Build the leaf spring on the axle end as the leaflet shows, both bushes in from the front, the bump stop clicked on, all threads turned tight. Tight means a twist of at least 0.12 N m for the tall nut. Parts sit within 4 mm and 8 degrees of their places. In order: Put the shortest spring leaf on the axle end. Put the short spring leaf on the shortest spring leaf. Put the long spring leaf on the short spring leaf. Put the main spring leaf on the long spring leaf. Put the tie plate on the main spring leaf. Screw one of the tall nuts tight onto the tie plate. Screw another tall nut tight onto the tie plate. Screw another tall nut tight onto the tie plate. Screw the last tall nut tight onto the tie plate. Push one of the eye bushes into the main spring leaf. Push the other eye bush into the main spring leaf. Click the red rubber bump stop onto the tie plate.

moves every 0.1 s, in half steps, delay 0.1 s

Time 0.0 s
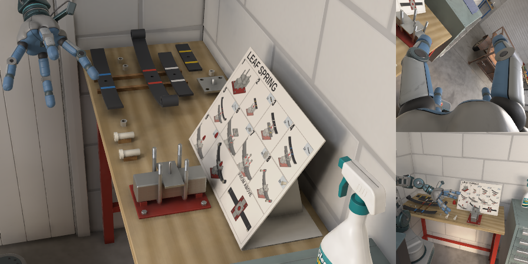C534 R428663534533547418408498461160t500407658i593500658m500593658r407500658e350609585

hold
B505500503
B516500510
B531501519
B543501527
B551501531
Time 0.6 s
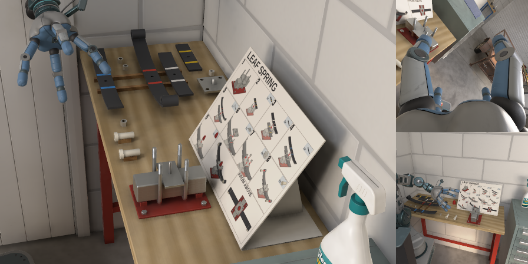C534 R434663540536547420409498458160t500407658i593500658m500593658r407500658e354609588

R501500502 B555502533
B553502533
B545501526
B533501518
B519500511
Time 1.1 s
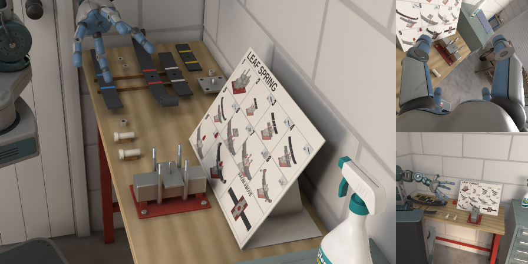C534 R459663569545547424415497448160t500407658i593500658m500593658r407500658e373609605

hold
hold
hold
hold
hold
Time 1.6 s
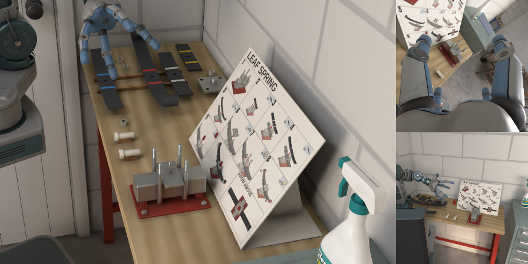C534 R461663571546547425416498447160t500407658i593500658m500593658r407500658e376609608

hold
R503504514499498503500t500504500i496500500m500496500r504500500
R510508534498496508500t500512500i488500500m500488500r512500500e517496522
R517514559497490515500t500512500e529496534
R524520578497484523500t500511499i489500499m500489499r511500499
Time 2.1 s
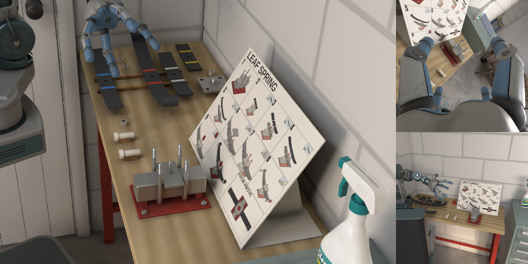C534 R463664576546549425417494445152t500415658i586500658m500586658r414500658e378609610

R530524598500476532500t500511499i490500499m500490499r510500499
R534528609504470539500t500511500i489500500m500489500r511500500
R534530612509462543500t500513500i488500500m500488500r512500500
R533530610513454543500t500513500i488500500m500488500r512500500
R531530602517450541500t500512500i488500500m500488500r512500500
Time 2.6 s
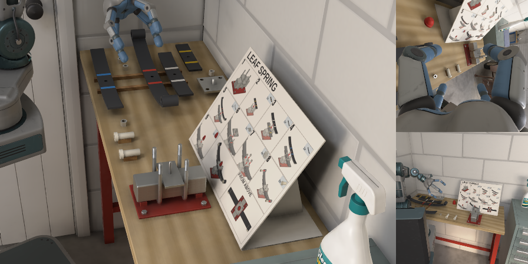C534 R470671601545563437436473428122t500431657i572500658m500572658r428500658e387609619

R529530596519446538500t500512500i488500500m500488500r512500500
R528530590521444532500t500512500i488500500m500488500r512500500
R528530585523444528500t500512500i488500500m500488500r512500500
R528532585523442524500t500511500i488500500m500488500r512500500
R529536587522438518500t500505500i489500500m500489500r511500500
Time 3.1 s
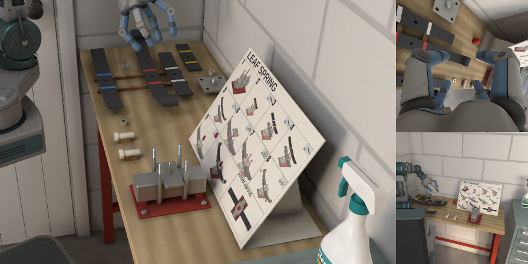C534 R478680629543586474492475403082t500452657i552500658m500553658r448500658e391609617

R529540592520434511500t500504500i495500500m500495500r505500500
R528544597520432507500t500501500i499500500m500499500r501500500
R531548602517432502500t500507499i492500498m500492498r508500498
R532550606514432497500t500501500i499500500m500499500r501500500
R532552606507438492500t500505499i490500498m500490498r510500498
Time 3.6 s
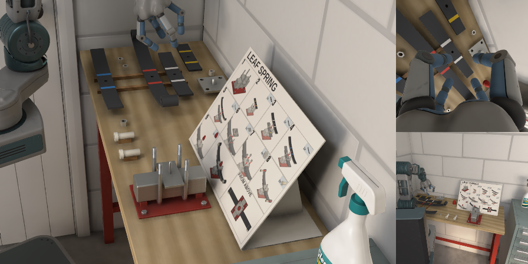C534 R485691653541591508545488411068t500458657i545500657m500545657r455500657e399609615

R531554602499446487500t500497501i501500501m500501501r499500501
R526552591495458487500
R525546576494468490500
R524540558495476491500t500499500
R520534544496482493500i501500500m500501500r499500500
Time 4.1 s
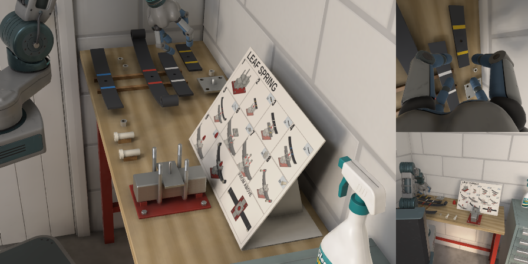C534 R493704678540588524577482439066t500457658i542500658m500542658r458500658e415613625

R517528530497488495500
R513522518500492496500
R507512508
R502504503
R500500500500500500500
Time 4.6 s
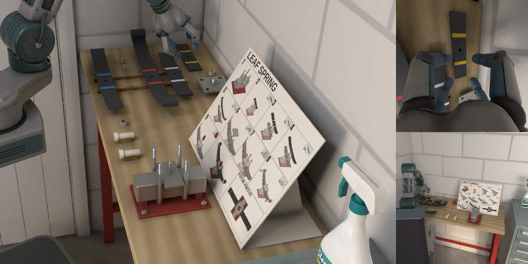C534 R497711686541587526582477448066t500457658i543500658m500543658r457500658e421618631

hold
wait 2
R510502506495500507500
R519506512490500515500
R525510516483500526500
R522512515479500535500
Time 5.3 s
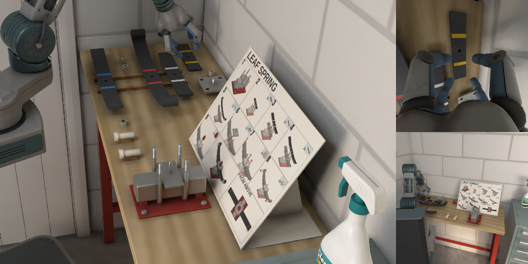C534 R499712687536590523583479449067t500457658i543500658m500543658r457500658e425620633

R520512511478500538500
R517516509477500536500
R514520508479500532500
R511524507484500525500
R509526504492500514500
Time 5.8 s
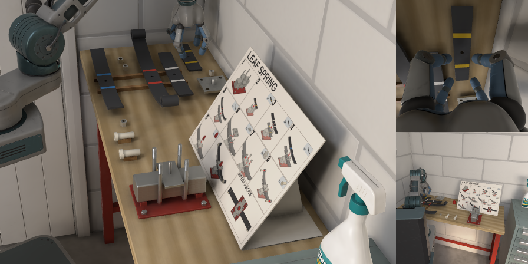C534 R503716689506600504587497451067t500457658i543500658m500543658r457500658e445638641

R504524502
R501520502
R500518500
R502516499
R500514500
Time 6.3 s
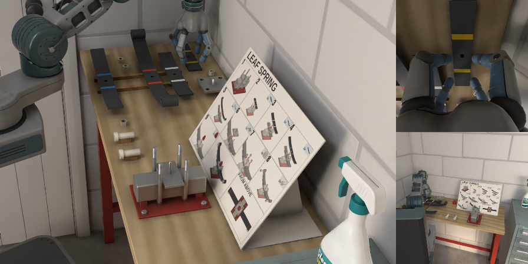C534 R503722690500600500587500451067t500457658i543500658m500543658r457500658e450647643

R500510500
hold
hold
hold
Rt500504499i495500499m500495499r505500499
Rt500513496i480500494m500480494r520500494
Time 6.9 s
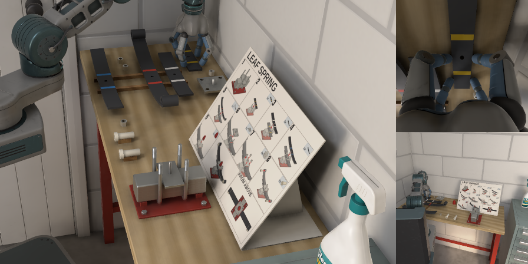C534 R503724690500600500587500451066t500457658i543500658m500543658r457500658e450647643

Rt500506499i491500498m500491498r509500498
Rt500514496i479500493m500479493r521500493
R500502500t500497502i504500502m500504502r497500502
R500510500t500496502r496500502
R500514500t500503500i494500499m500494499r506500499
Rt500519493i471500488m500471488r529500488
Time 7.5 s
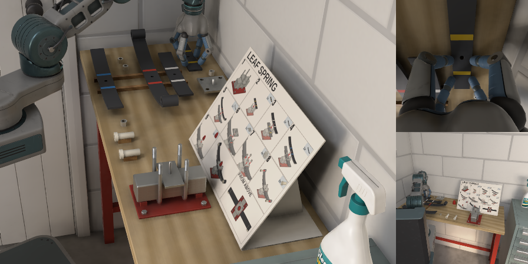C534 R504725690500600500587500451056t500462657i537500657m500537657r463500657e450647643

Rt500533484i453500473m500453473r546500473
Rt500535481i449500466m500449466r551500466
hold
hold
R499504498
R499498498
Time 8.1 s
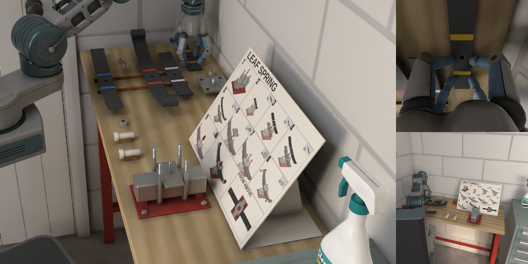C534 R503725690500600500587500452053t500464657i536500657m500536657r464500657e450647644

R500490500
R502482499
R502476499
R500474496
R499468489
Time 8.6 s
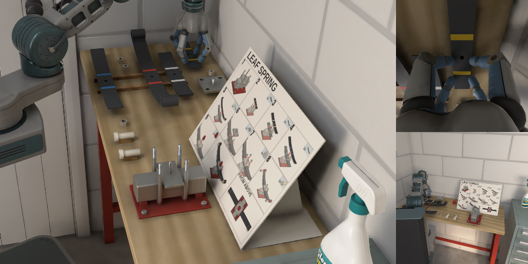C534 R504722690500600500587500451052t500464657i536500657m500536657r464500657e450646643

R500462475
R499456450
R499450429
R498448411
R498450400
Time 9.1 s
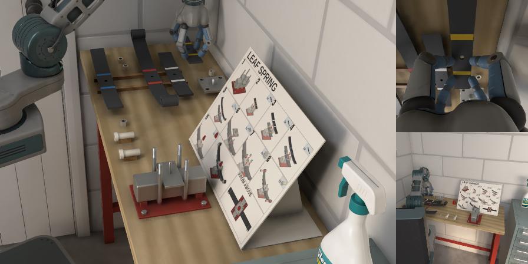C534 R503711678500600500587500451052t500464657i536500657m500536657r464500657e447636637

R498456395
R499458393
R499460393
R498462391e472466447
R498464391
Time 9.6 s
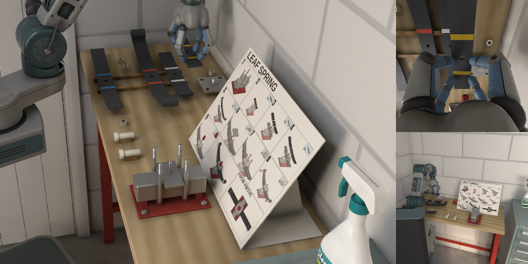C534 R503702653500600500587500451052t500464657i536500657m500536657r464500657e440621621

R498464391
R500464390
R500466390500500500500
R498468391
R498468391
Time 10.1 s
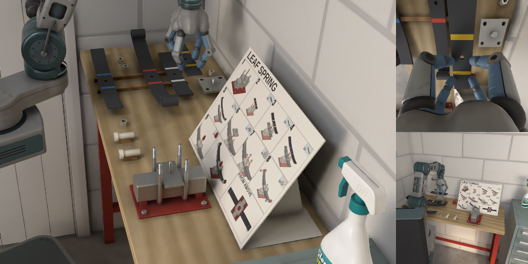C534 R502692621501600500588500452052t500464657i536500657m500536657r464500657e433614608

R498468391
R498470391
R497474389
R497476389
R497478389
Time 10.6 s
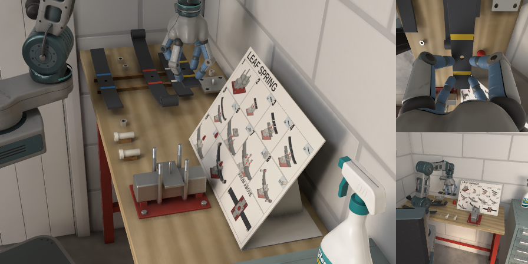C534 R501685592501600500588500452052t500464657i536500657m500536657r464500657e430611596

R497482389
R496486387500500500500
R496490387
R493494387
R493498387
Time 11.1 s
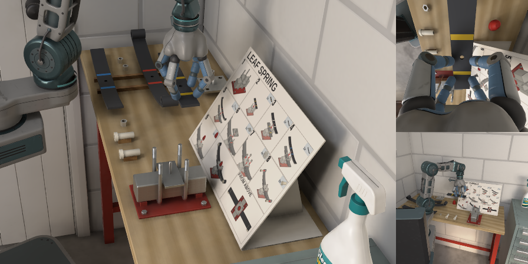C534 R500682562501600500588499452052t500464657i536500657m500536657r464500657e431610585

R494500388
R494504388
R494508388
R492510389502500499500
R493514398
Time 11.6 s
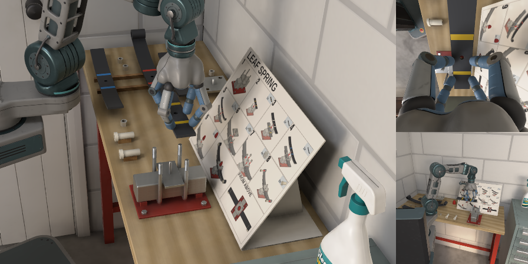C534 R498684535500600500588500452052t500464657i536500657m500536657r464500657e436611572

R493516410
R496518429
R496518445
R497518463
R497516479
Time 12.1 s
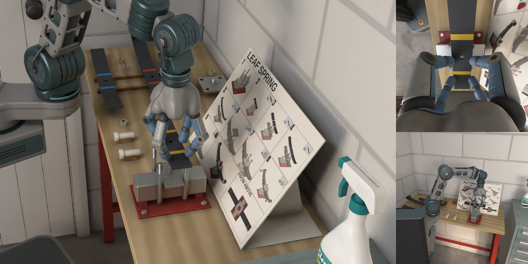C534 R497689512501600501588500452052t500464657i536500657m500536657r464500657e441614558

R500508491
R499500498
hold
hold
hold
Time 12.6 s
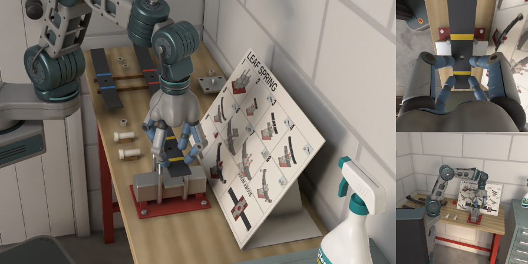C534 R497691510501600500588499452052t500464657i536500657m500536657r464500657e442615556

R500502500501500502500
R500506500
R502512499
R500518500503500501500
R498520501
R498520501
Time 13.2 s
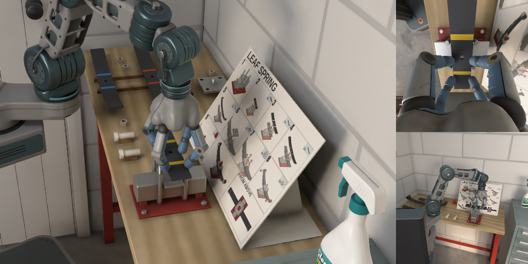C534 R497694510500600501588500452052t500464657i536500657m500536657r464500657e443616555

R500518500
R500520500
R500520500
R498520501
R498518501
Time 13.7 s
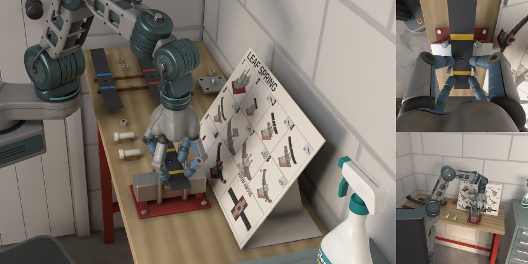C534 R497700510500600501588501452052t500464657i536500657m500536657r464500657e444616554

R498518501
R500514500
R500512500
R500510500
R498508501
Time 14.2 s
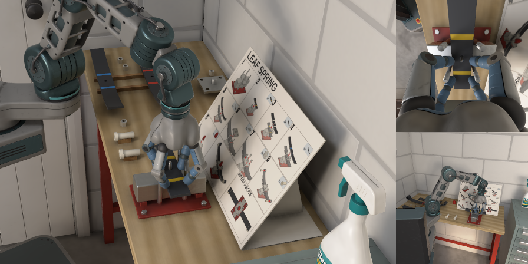C534 R497706510500600501588500452052t500464657i536500657m500536657r464500657e445617554

hold
hold
hold
R500502500500500500500t500532484i453500471m500453471r547500471
Rt500518493i471500487m500471487r529500487
Rt500501499i496500498m500496498r504500498
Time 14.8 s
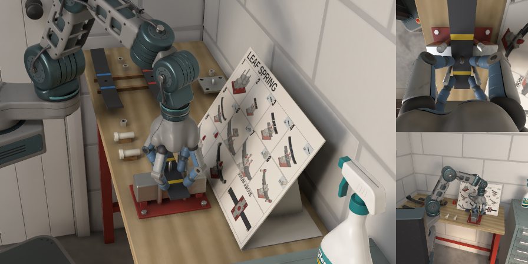C534 R497707510500600501588500452052t500464657i536500657m500536657r464500657e445617554

Rt500494501i506500501m500506501r494500501
Rt500493501i507500501m500507501r493500501
Rt500493501i508500501m500508501r493500501
R500504500t500497501r494500501
Rt500501500i502500500m500504500
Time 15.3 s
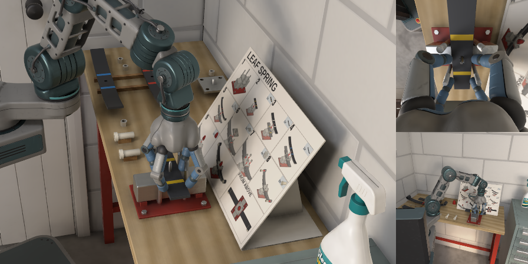C534 R497707510500600501588500452066t500457657i542500658m500542658r458500657e445617554

Rt500501500i499500500m500499500r499500500
Rt500503499i495500499m500495499r505500499
Rt500505499i490500498m500490498r510500498
hold
Rt500505499r508500498
R500498500t500503499r505500499
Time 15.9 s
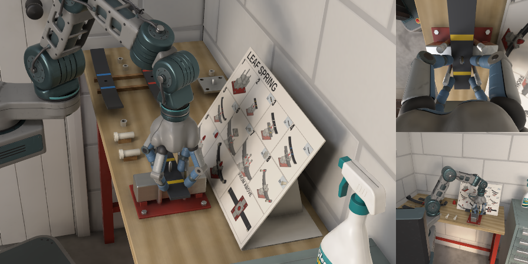C534 R497707510500600501588500452057t500461657i536500656m500537656r463500657e445617554

R500486500m500497500
R500470500i499500500m500499500r501500500
R500454500t500498501i502500501m500502501r498500501
R500446500t500495501i507500501m500507501r493500501
R500446500t500495501
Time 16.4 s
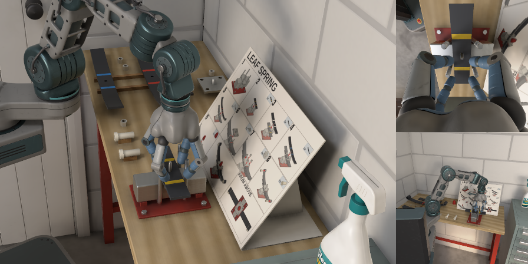C534 R497700510500600501588500452054t500463657i536500657m500536656r464500657e444616555

R500466500i505500501m500504501
R500488500
hold
R500500500
R500492500
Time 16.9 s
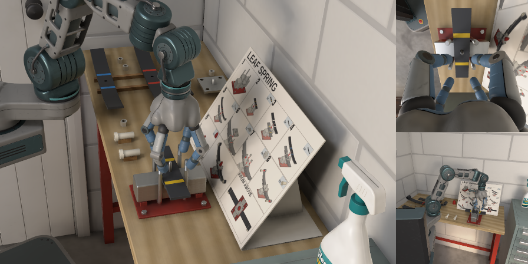C534 R497694510500600501588501452064t500459657i542500658m500541658r458500657e443615555

R500482500t500498500i501500500m500502500r499500500
R499470510499500498500
R497460527497500495500
R493462557490500487500i501500500
R489474587483500478500
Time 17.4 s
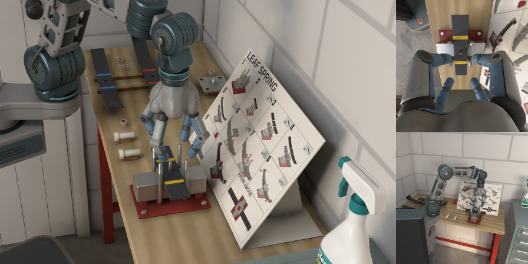C534 R496687514503600499588497452067t500457657i542500658m500543658r458500657e440614558

R487486606479500466500
R485494615477500460500
R485500619485500465500
R484504626494498473500
R486508630503498485500
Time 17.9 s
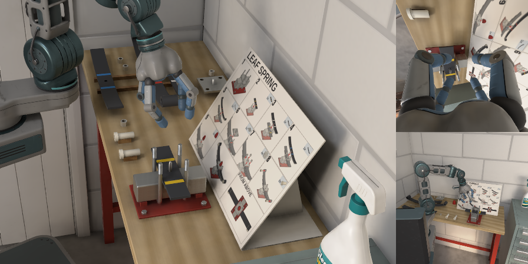C534 R494684539530594483582466455068t500457657i543500658m500543658r458500657e416608588

R486510630508498493500
R488514629512496498500
R489516626513496499500
R488516629513498499500
R488518629515498498500
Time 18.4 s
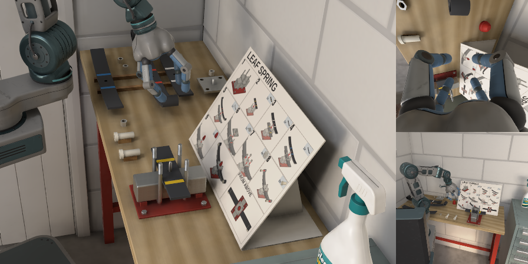C534 R491688577538592491580462454068t500457657i543500658m500543658r458500657e400610600

R488520629515496498500
R489524626513496499500
R487526627513496499500
R487526627515496498500
R488528624518496499500
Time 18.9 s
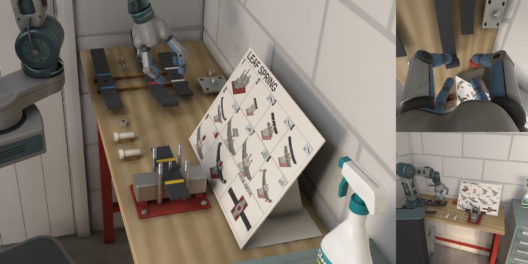C534 R488694611540592503581466452068t500457657i543500658m500543658r458500657e395609603

R490532623520496498500
R494532614516496500500
R495532600512496500500
R499530579508498498500
R501530562
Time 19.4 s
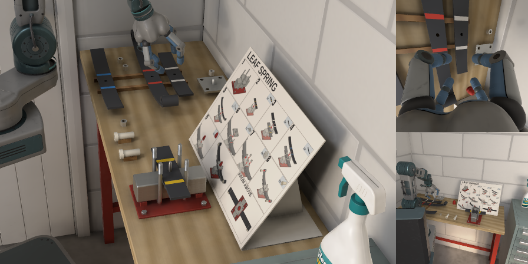C534 R486702641540590516582473450068t500457657i543500658m500543658r458500657e400608608

R504526544
R509524527
R505516513
R502506503
R502500499
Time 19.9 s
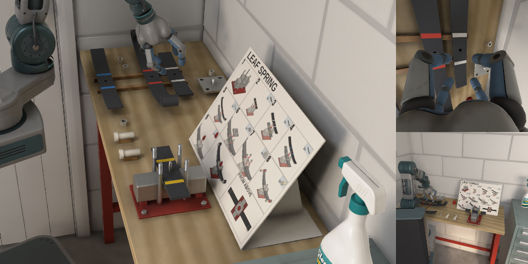C534 R487708650541590517582472450068t500457657i543500658m500543658r458500657e407609613

R502500499
hold
hold
R509504504498498508500
R518508508494500517500
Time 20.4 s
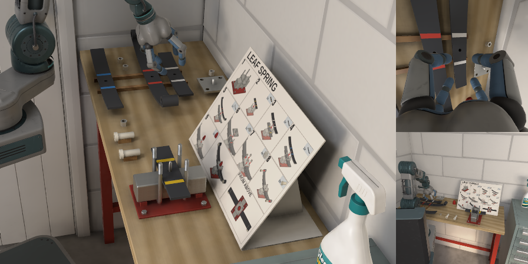C534 R487708650540590517582473450068t500457657i543500658m500543658r458500657e407609613

R524512509488500528500
R521512509486500536500
R518514508483500539500
R517518506483500539500
R515524505487500530500
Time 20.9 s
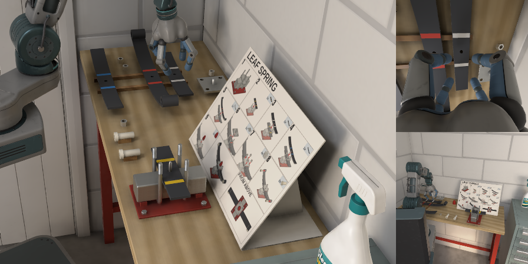C534 R492711652512599505587492452068t500457657i543500658m500543658r458500657e424614619

R511528503493500520500
R505526502497500511500
R503522501
R501520502
R498518501
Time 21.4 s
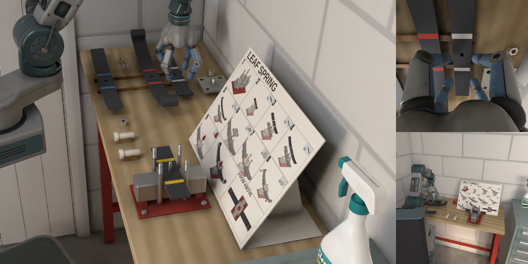C534 R494717653499600500588501452068t500457657i543500658m500543658r458500657e437621623

R500516500
R500514500
hold
R500504500
hold
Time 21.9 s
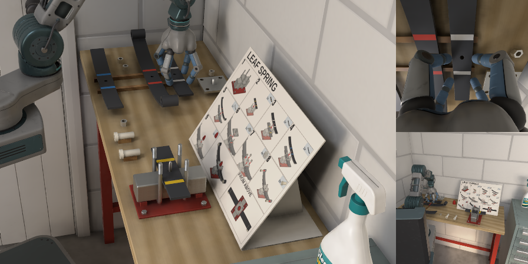C534 R494721653499600500588501452068t500457657i543500658m500543658r458500657e438622623

R500500500
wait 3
Rt500503499i494500498m500494498r505500499
Rt500515496i476500492m500477492r522500493
Rt500505499i491500498m500491498r508500498
Rt500516495i476500491m500476491r524500491
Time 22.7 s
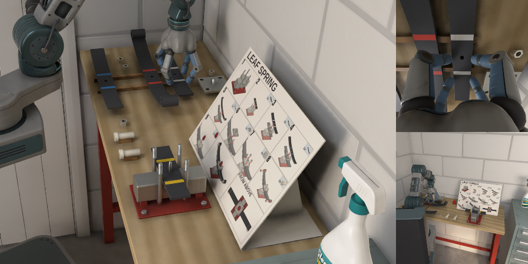C534 R494721653499600500588501452057t500461656i536500656m500537656r463500656e438622623

R499504498t500518493i471500487m500471487r530500487
R499510498t500512496i479500492m500479492r521500492
R500514500t500520492i468500485m500468485r533500485
Rt500531485i454500471m500454471r547500471
Rt500532484i452500470m500452470r548500470
hold
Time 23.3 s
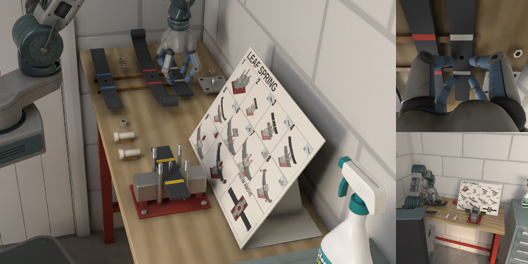C534 R494721653499600500588501452053t500463656i535500656m500536656r464500656e439622623

hold
R497506499i452500469
R497500499
R499492498
R500484500
R500478500
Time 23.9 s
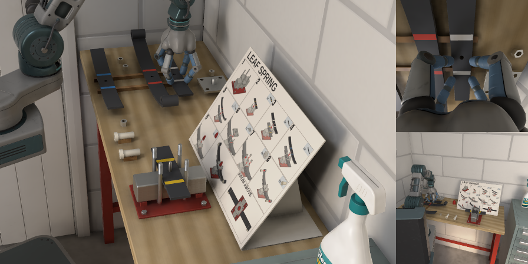C534 R494721652499600500588501452053t500463656i535500656m500536656r464500656e438622623

R500474500
R502464495
R505456484
R505450465
R510446448
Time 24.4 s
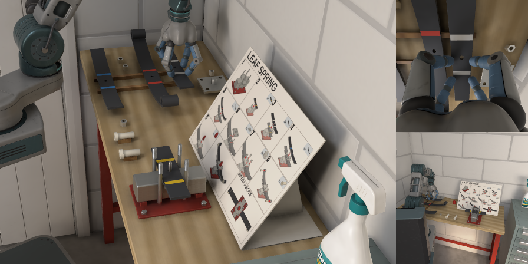C534 R494714651499600500588501452053t500463656i535500656m500536656r464500656e436620622

R515442429
R516440415
R514442407
R513446405
R512450404
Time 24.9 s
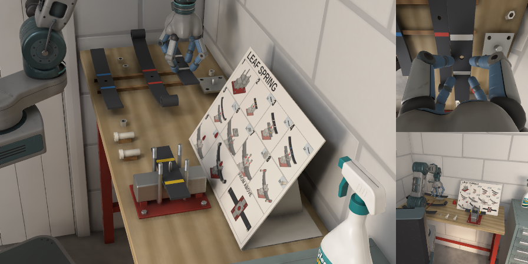C534 R497699630499600500588501452053t500463656i535500656m500536656r464500656e432614611

R513452401
R512454399
R510456400502500499500
R507460399
R503462397
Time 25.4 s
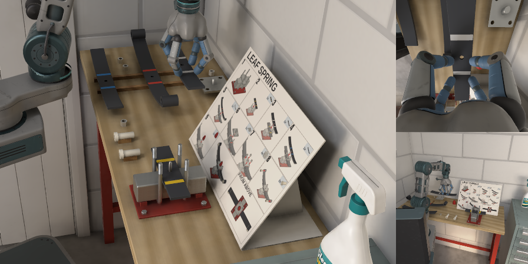C534 R500689606500600500588501452053t500463656i535500656m500536656r464500656e430611599

R501466396
R500468394
R498474395
R497478394
R495482395e511502466
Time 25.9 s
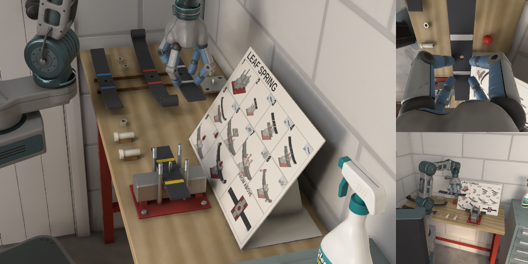C534 R500681579500600500588500453053t500463656i535500656m500536656r464500656e429610589

R494486393
R494494393
R495498390
R493504391
R493506394
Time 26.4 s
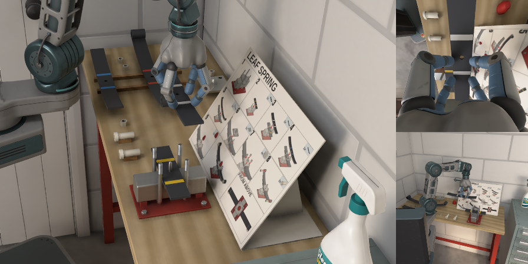C534 R499679550500600500588501453053t500463656i535500656m500536656r464500656e433611578

R494512396
R496516396501502497500
R497520405
R495520418
R496520436
